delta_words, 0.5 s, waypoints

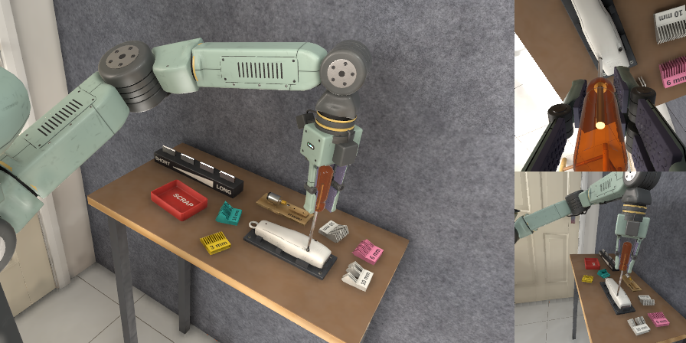R 152 444 603, 0 100 -1, 85 0 52, 25. Camera 1406, 5 55 84, 100 -9 0

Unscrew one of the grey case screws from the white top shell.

R right 3 up 18 away 67 ccw 14 close 9
